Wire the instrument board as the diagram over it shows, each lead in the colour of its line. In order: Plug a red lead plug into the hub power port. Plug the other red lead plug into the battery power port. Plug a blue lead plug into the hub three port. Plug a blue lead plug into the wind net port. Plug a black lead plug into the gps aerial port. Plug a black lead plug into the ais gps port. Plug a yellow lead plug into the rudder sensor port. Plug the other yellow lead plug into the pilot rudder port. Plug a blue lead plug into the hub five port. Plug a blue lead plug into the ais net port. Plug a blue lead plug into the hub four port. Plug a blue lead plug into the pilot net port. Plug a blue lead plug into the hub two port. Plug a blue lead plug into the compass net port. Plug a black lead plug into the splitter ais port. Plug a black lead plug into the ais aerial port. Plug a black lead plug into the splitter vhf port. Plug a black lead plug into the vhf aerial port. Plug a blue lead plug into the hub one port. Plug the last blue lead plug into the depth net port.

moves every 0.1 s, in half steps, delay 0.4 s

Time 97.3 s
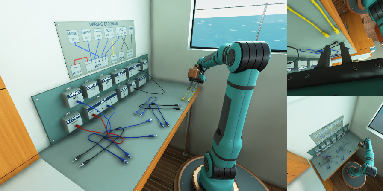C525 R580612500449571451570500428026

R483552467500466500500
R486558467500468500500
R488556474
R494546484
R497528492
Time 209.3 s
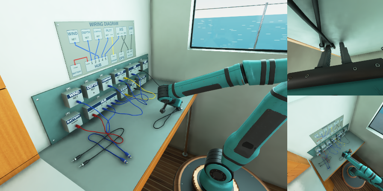C525 R552628471544571555422500563024

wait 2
R498472504
R495440507498496501500
R493400513501486504500
R491374515504472505500
R490360517505460506500
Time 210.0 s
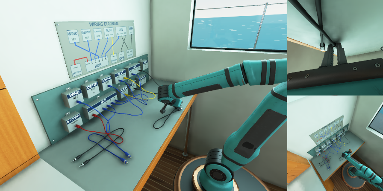C525 R552628470544570556422500562011

R488354521506452508500
R480358533505446509500
R471366549506442511500
R456390574505438511500
R442416596505436513500
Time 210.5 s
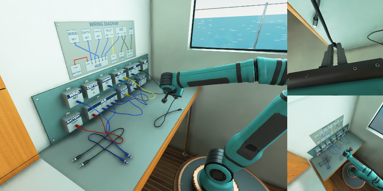C525 R550607473533571562413498550011

R432452616503432514500
R428482624502432514500
R431502622501434514500
R436510618501438514500
R439512613500442514500
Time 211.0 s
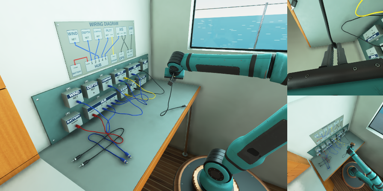C525 R542585486501571570401490511011

R441514610499444514500
R440516613498444512500
R438520615497442512500
R434524617497442512500
R431536613494442510500
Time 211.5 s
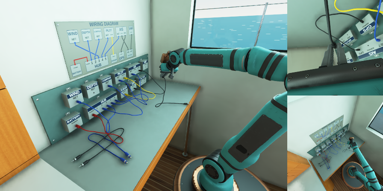C525 R528585509465570562407482467011

R430550607493444510500
R429566595495448509500
R429582582494454509500
R432598566495464507500
R438602551496474505500
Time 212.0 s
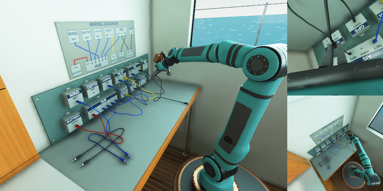C525 R515590532440569540428474436011

R451590534498484501500
R465566520
R482536509
hold
hold
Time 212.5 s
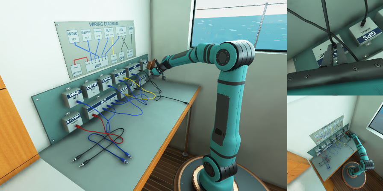C525 R501608548428567519450469420011

hold
R501498497
R497498499
R493496500501500502500
R488496503
R486496504
R487496505
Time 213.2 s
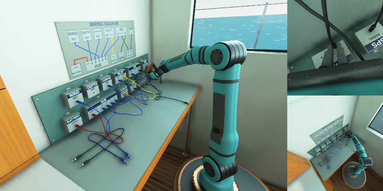C525 R498615550428567518451469418011

R487496505
R487496505
R487496505
R487496505
R484498507
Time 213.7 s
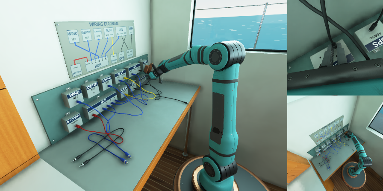C525 R496615551428567518451469418011

R482498506
R481500507501502502500
R479502508
R501498497500500500500
R504498495501500502500
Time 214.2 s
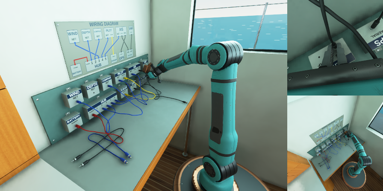C525 R494615552428567517451469418011

hold
hold
hold
hold
R505496492500500500500
